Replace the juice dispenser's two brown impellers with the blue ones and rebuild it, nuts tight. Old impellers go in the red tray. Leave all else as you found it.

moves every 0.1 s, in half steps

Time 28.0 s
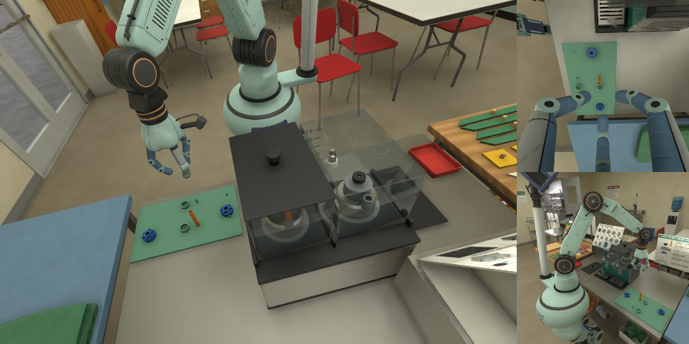C545 R433603364499600499461499408042t500471647i525515646m476514646e470496431

R559396487502556498500
R574408484500556500500
R590422480500556500500
R604444478502556498500
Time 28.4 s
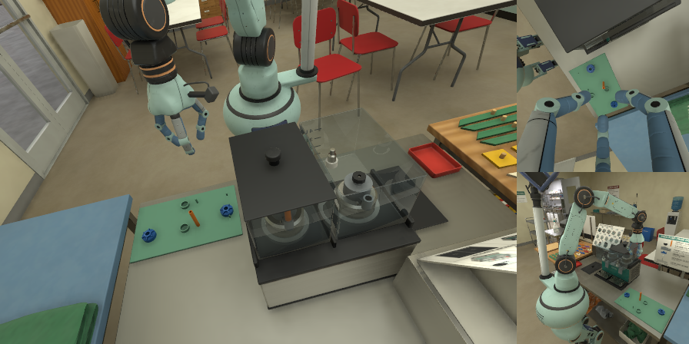C545 R449582361499600499427499432042t500471647i525515646m476514646e478491439

R610464477502554498500
R615476474500556498500
R621480474500556498500
R619486475500556498500
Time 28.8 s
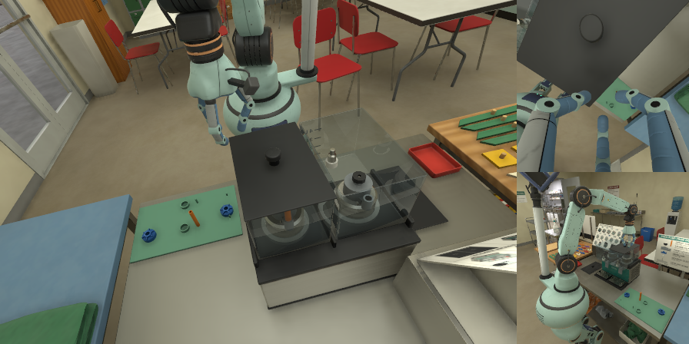C545 R475576355499600500405499468042t500471647i525515646m476514646e484491439

R619492475500556498500
R619496473500556498500
R619502473500556498500
R619512475500556498500
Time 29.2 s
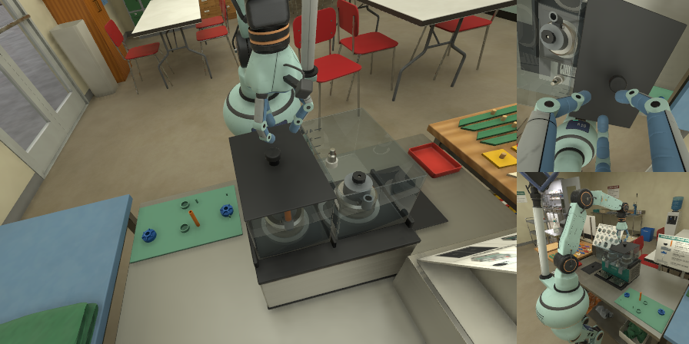C545 R501574350499600500400499510042t500471647i525515646m476514646e490493434

R617520475498556498500
R615528474498554498500
R611540474500556498500
R596564479500556498500
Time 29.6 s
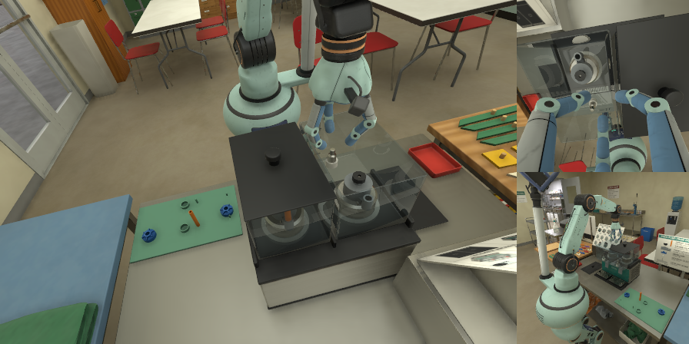C545 R526580344499600500413499550042t500471647i525515646m476514646e499500425

R574586484500556498500
R543590490498550498500
R518582497498540498500
R504564499500524498500
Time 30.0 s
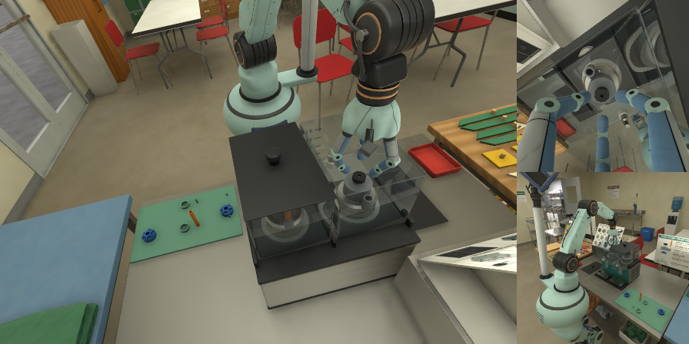C545 R537599342499600500437499578042t500471647i525515646m476514646e505507418

R500546500
R500526500
R500508500
hold
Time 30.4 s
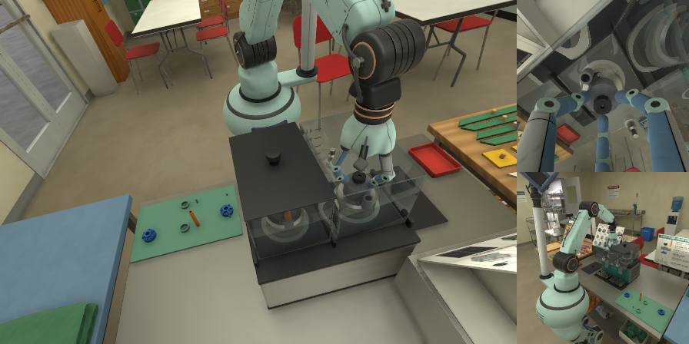C545 R537605342500600500440500580042t500471647i525515646m476514646e506508416

hold
Rt500505500i496498501m503498501
hold
Rt500506500i496498500m504498500
Rt500505500i495497500m505497500
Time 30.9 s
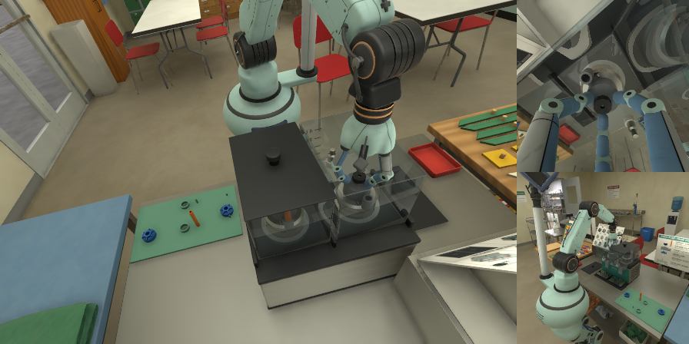C545 R537605342500600500440500580033t500477647i522513647m478513647e506508416

Rt500505500i495497500m505497500
Rt500505500i495497500m505497500
Rt500501500i495497500m505497500
Rt500502499i498499499m501499499
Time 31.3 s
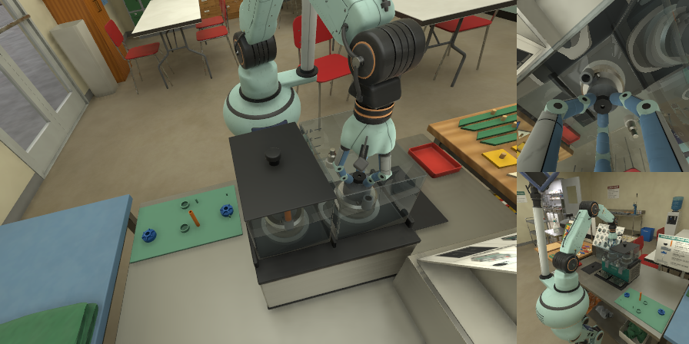C545 R537605342500600500440500580024t500480647i518510648m483510647e506508416

Rt500507497i493496496m507496496
Rt500512495i487492493m513493493
Rt500515493i483490491m517490491
Ri484490491
R500498500498472500500
R500498500498426500500m515490491
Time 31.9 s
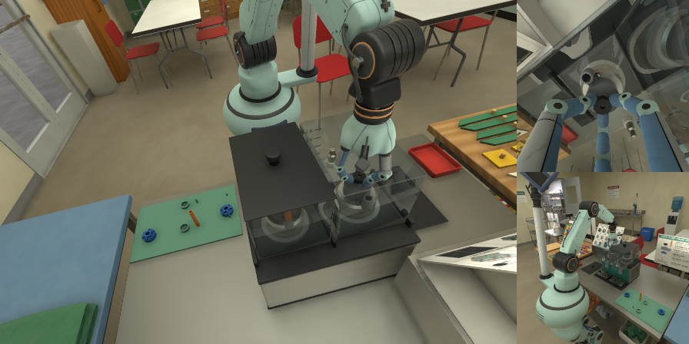C545 R537605342500600500434500575021t500482647i516510646m484509646e506508416

R500498500500394500500i485489491
R500498500500382500500
R500498500500382500500
R500498500500382500500
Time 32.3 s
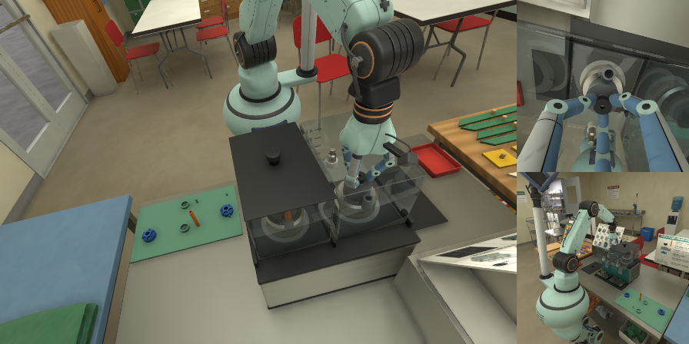C545 R537605342500600499400500499021t500481647i516510646m484509646e506508416

R500498500500382500500
R500498500500382502500
R500498500500382502500
R500498500500382500500
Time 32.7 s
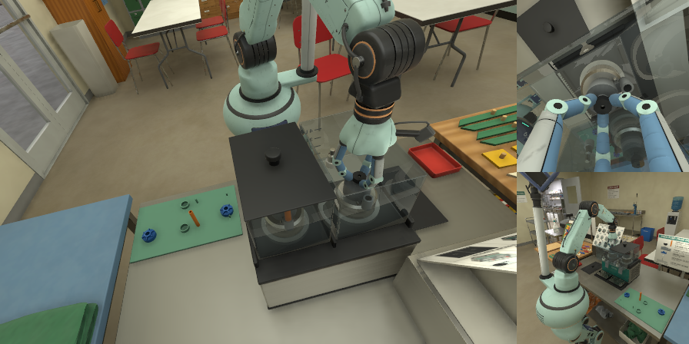C545 R537605342500600500438500422021t500481647i516510646m484509646e506508416

R500498500500382500500
R500498500500382500500
R500498500500382500500
R500498500500382502500i486488491
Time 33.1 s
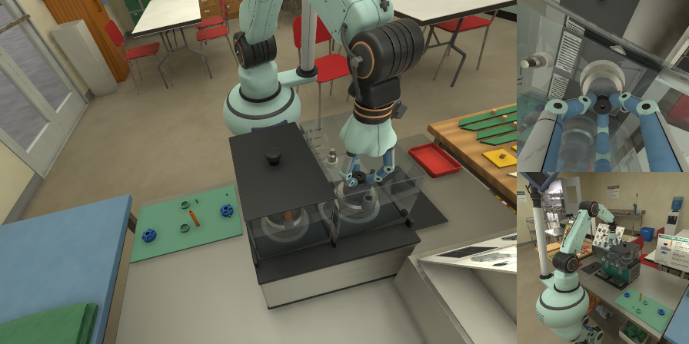C545 R537605342501600500522499402021t500481647i516510646m484509646e506508416

R500498500500380502500
R500498500500380500500
R500498500500382500500
R500498500500382500500
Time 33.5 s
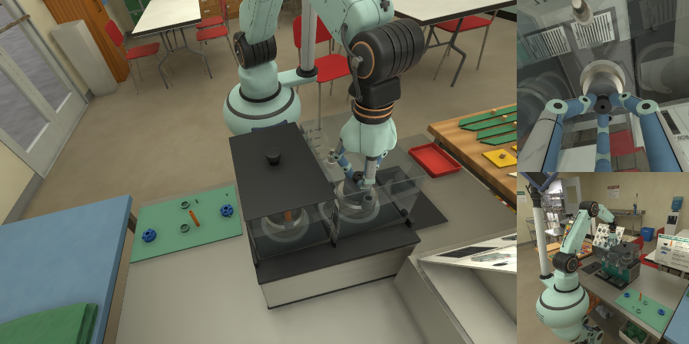C545 R537605342500600500590500457021t500481647i516509646m485509646e506508416

R500498500500382502500
R500498500500382502500
R500498500500380500500
R500498500500382500500
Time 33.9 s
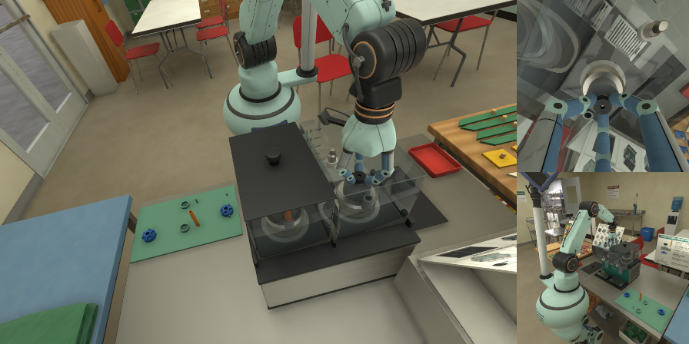C545 R537605342500600500590500544021t500481647i516509646m485509646e506508416

R500498500498382500500
R500498500500382500500
R498498500500380500500
R498498500500382500500
